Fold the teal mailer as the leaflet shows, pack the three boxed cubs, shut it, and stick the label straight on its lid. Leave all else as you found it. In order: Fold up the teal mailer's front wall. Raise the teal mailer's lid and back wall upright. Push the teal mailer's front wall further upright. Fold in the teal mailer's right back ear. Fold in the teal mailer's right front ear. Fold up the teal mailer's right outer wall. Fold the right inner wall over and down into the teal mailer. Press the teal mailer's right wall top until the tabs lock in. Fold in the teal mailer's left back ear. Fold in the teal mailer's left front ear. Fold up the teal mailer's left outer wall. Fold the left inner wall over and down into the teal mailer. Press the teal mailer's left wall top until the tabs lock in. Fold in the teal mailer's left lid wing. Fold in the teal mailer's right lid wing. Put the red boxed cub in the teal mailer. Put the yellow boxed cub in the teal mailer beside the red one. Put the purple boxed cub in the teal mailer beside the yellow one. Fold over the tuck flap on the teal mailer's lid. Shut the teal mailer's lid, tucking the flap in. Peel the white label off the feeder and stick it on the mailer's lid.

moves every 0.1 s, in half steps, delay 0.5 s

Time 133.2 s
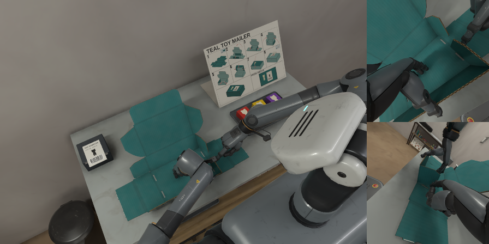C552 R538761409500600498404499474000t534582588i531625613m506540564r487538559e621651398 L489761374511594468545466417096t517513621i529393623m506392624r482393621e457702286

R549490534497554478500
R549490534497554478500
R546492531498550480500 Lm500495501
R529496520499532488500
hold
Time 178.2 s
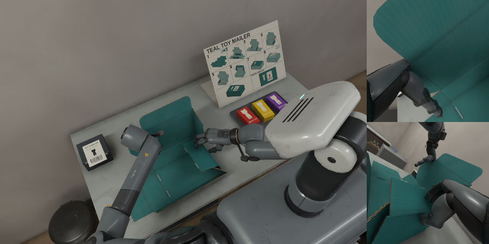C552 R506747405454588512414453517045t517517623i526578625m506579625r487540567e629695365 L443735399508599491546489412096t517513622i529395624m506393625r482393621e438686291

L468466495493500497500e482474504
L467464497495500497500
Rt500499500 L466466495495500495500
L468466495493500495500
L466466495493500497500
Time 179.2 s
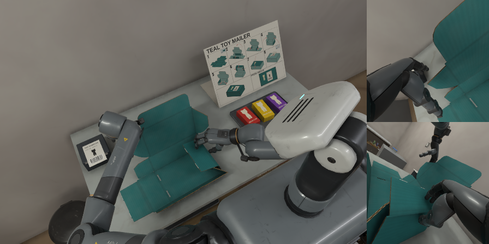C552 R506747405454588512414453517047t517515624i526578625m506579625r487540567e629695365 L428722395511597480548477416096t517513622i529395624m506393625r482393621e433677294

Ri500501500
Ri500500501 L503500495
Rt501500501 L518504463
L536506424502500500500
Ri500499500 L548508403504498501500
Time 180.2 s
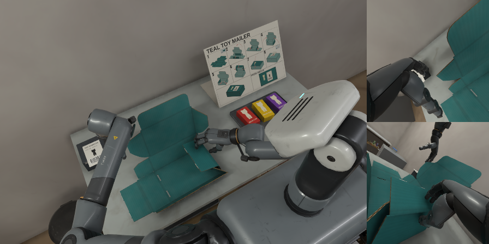C552 R506748405454588512414453517048t517515624i526579625m506579625r487540567e629695365 L427716384512597477548474416096t517513622i529395624m506393625r482393621e430675281

L617548492498502502500
R500502502 L618548494497502503500
L618548494
L616548495498502500500
L598554497496500501500
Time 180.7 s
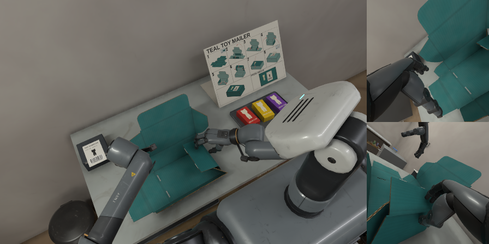C552 R506747405454588512414453517048t517515624i526579625m506579625r487540567e629695365 L448723366510597478549476416096t517513622i529395624m506393625r482393621e433679268

L574560502493500497500
R498502500i500498500 L547570508488500494500e525526529
L523576513486500493500
L508570519488500492500
L503560524490502492500
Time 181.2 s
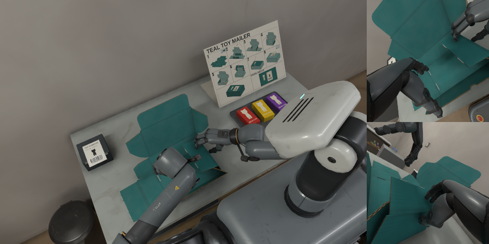C552 R506747405454588512414453517048t517515624i526579625m506579625r487540567e629694365 L479736364507597476549476416096t517513622i529395624m506393625r482393621e443693277

L491542533495500495500
L480524537
L483524526
L492532512t501494502
L498528500t501491504
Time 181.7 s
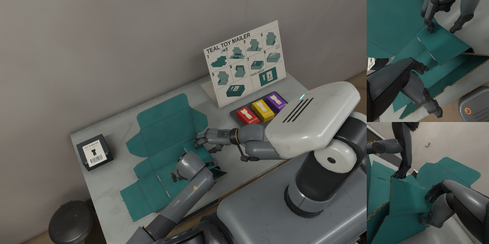C552 R506747405454588512414453517047t517515624i526578625m506579625r487540567e629695365 L489755367512593466548464420096t517513622i529395624m506393625r482393621e449698285

R500504502 L500524498t502487505
Ri500499499 Lt502485506m500495500
R497504507 Lt502481507m500494500
Lt503478508m500493500
R504498501498496490500i500498500e504486516 Lt503477508m500492500
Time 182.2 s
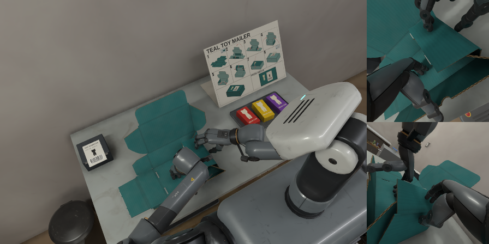C552 R506747405454588512414453517047t517515624i526578625m506579625r487540567e629695365 L486760373513593466548464420096t516522618i529395624m506397625r482393621e451699289

R510494498495492479500 Lt503476508m500492500
R514490497492488475500 L498524500t503474508m500492500
R514490497492488475500 Lt503473508m500491499
R512492499495484477500 Lt504471508
R508494500496480480500 Lt504470508m500491499
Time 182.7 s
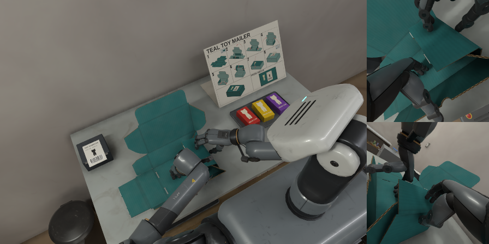C552 R507747404455588512413453517048t517515624i526579624m506579625r487540567e629694366 L486761373513593466548465420096t516522618i529395624m506396624r482393621e451699289

R507498505497474488500e487428562 L497526503497502497500t504469508
R506500507499468494500i500500501 Lt505469508m500492500
R504502509499466496500e470420560 Lt505469507
R505502511499466496500e466434549 Lt505468507
R505502511497464497500i500501500e470462531 Lt505468507m500494500
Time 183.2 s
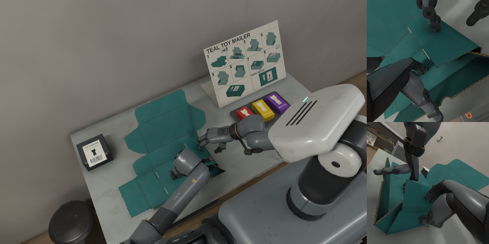C552 R511744402472596504404472509047t517515624i526577624m506579625r487540567e630682379 L486760373513593466548464420096t516520619i529395624m506394624r482393621e451699289

R502502510497464497500e477490515 Lt505468507
R499502506496468501500
R501504506495472505500 L494528501m500496499
R501508506490480512500i500502500
R502512508488486519500 Lt505469507
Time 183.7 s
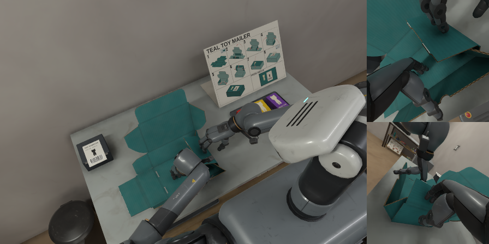C552 R515743402479598497405478478047t517515624i526577625m506579625r487540567e623661395 L487760373513593466547464419096t516516621i529395624m506391624r482393621e451699289

R502516508485490524500 Lt504470506m500498500
R502516508483494526500i500502500 Lm500499501
R500512508488498519500 Lt504471507
Lm500500501
Lm500500501
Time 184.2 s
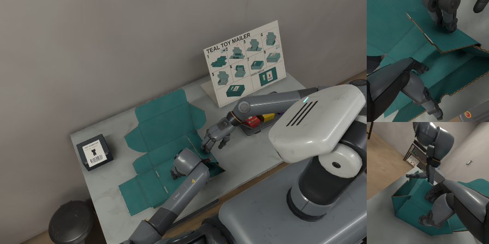C552 R516743402475596488414473457047t517515624i526577625m506579625r487540567e621665395 L487760373513593466547464419096t517516621i529395624m506390624r482393621e451699289

R495506505 Lt504472506m500501501
hold
Lt504473506m500502501
Lm500502501
Lm500503501
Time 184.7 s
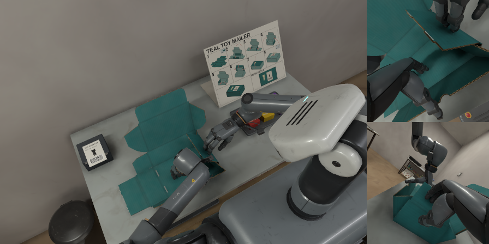C552 R517744402459589478423453456048t517515624i526579625m506579625r487540567e622675389 L487760373513593466547464419096t517516621i529395624m506390624r482393621e451699289

Lt504474505
Lt504473506
Ri500500499 Lt504472506m500503502
Ri500499500 Lt504471506m500504502
hold
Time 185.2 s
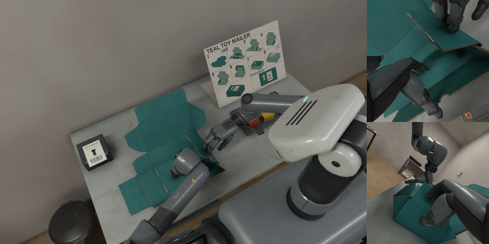C552 R516745402460589478423454456048t517515624i526579625m506579625r487540567e622675390 L486760373513593466547464419096t517515621i529395624m506391624r482393621e451699289

hold
Lm500505501
Lt501494502
Lt502489502
hold
Lt502487504
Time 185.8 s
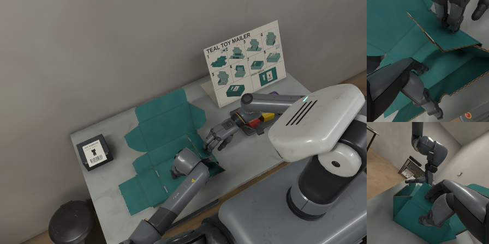C552 R516745402460589478423454456047t517515624i526578625m506578625r487540567e622675390 L486760373513593466547464419096t517515621i529395624m506391624r482393621e451699289

hold
Lt501491502
Ri500501500
hold
hold
hold
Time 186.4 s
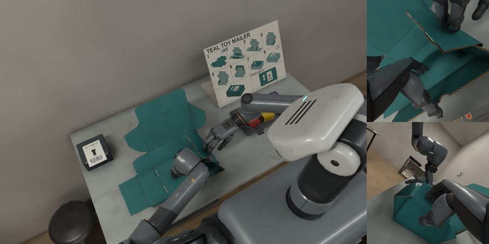C552 R516745402460589478423454457047t517515624i526578625m506578625r487540567e622675390 L486760374513593467547464419096t517516621i529395624m506393624r482393621e451699289

Lt501494501i500499500m500501500
Lt499509497m500501500
Lt499512495
Lt499512495m500500501
Lt499511493i500501500
Lt499508495
Lt499506496
Lt500501499
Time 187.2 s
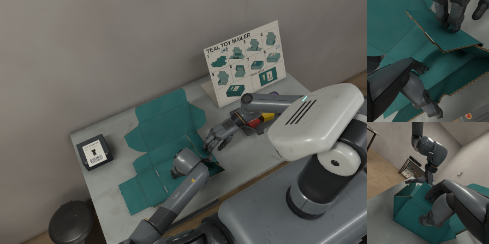C552 R516745402460589477423454456047t517515624i526578625m506578625r487540567e622675390 L486761374513593467547465419096t516521619i529395624m506394623r482393621e451699289

Lt500498501
Lt500497502
Lt500495503
Lt501494504
Lt501492504
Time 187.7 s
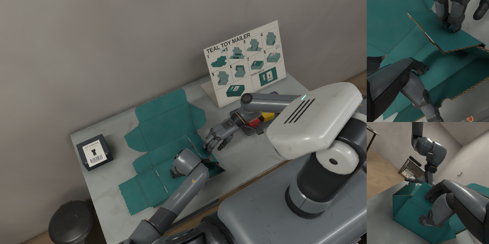C552 R516745402460589477423454457047t517515624i526578625m506578625r487540567e622675390 L486761374512594468547466419096t515531613i529395624m506396624r482393621e451699289

L500520492493500497500t501490505
L502524489500500500500
L501528487507500505500t500497502
L501530487512500508500t500499500
L500532490514500509500
L499532494514498507500e501504477
L499532494514498507500
Ri500501501 L497528497507500505500
hold
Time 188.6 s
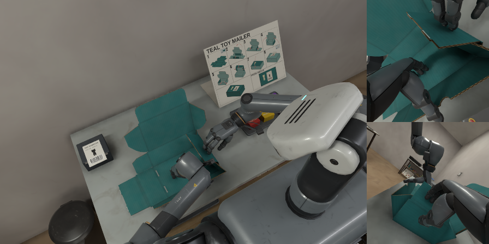C552 R516745402460589478423454456047t517515624i526578625m506578625r487540567e621675390 L487762373508596475548474416096t516526616i529395624m506393624r482393621e451700285

hold
Ri500501500
Lt500501500
Lt501498502
hold
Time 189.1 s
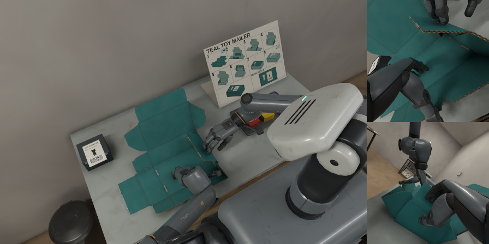C552 R516745402460589478423454456047t517515624i526578625m506578625r487540567e622675390 L487764372500599489550490414096t515527615i529395624m506389623r482393621e452700281

L494520499t501496502
Ri500501500 Lt501498501
Ri500501499
L495518497
Ri500500499
hold
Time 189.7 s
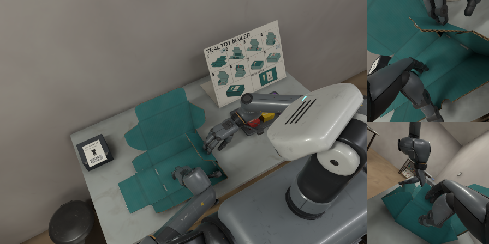C552 R516745402460589478423454457048t517515624i526579625m506578625r487540567e622675390 L487765372500599489550491414096t515527616i529395624m506387622r482393621e452700280

hold
R497502505 L494516499488498492500
R498502509i500500501 L494512499483498489500
R498504509 L494510499479498490500
R498504509 L494510499477500489500
R498504509500500500500i500499500 L494510499475500487500
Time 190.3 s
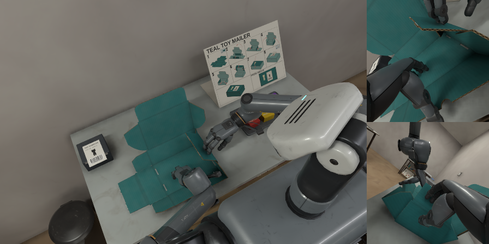C552 R516745402460589478423454457048t517515624i526579624m506578625r487540567e622675390 L487765373500599490550491414096t515527615i529396624m506388622r482393621e452700280

R498502509 L494510499475498487500m500502502
R498502509 L495510497475498487500t500501500
R498502509 L495510497475500487500t500500501m500502502
L495512497475500487500
L495512495475500487500t500502499
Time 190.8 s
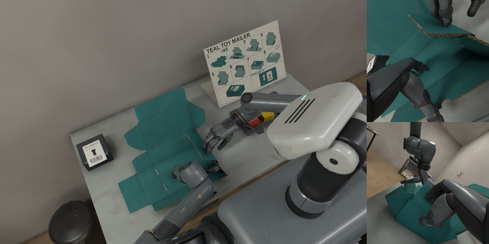C552 R516745403460589477423454457048t517515624i526579625m506578625r487540567e621675390 L487763373505598481549481415096t515526616i529396624m506389622r482393621e451700283

R498502502 L495512495474500485500t500502499
L497512495475500487500
L498514492481498490500
hold
Ri500501500
